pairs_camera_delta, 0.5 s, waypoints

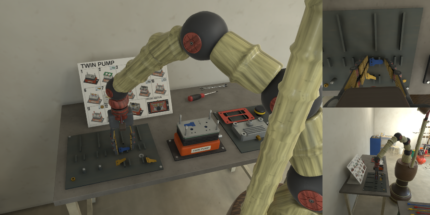R -156 161 1055, 0 82 57, 96 -15 22, 55. Base. Camera 1582, 0 -81 -59

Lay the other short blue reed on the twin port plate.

position x=+1 y=-15 z=-13 rotation rx=+1.1 ry=-0.2 rz=+0.3 | base forward=+0 left=+0 turn_left=+0.0
